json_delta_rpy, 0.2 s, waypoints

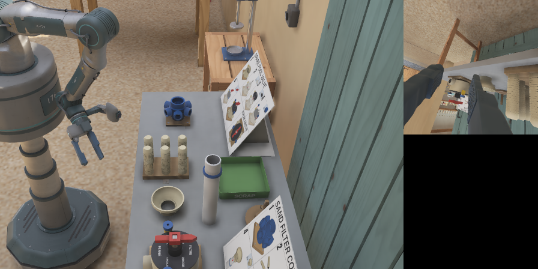R 409 -166 105, 63 -51 -59, 63 77 1, 47. Base. Camera 1000 -1176 1192, -15 74 -65, 97 22 3

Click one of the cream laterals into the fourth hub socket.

{"arm": {"position": {"x": 1.6, "y": 2.3, "z": -0.2}, "rotation": {"roll": -0.2, "pitch": 0.1, "yaw": 0.0}}, "base": {"forward": 21.8, "left": 37.9, "turn_left": 0.0}}
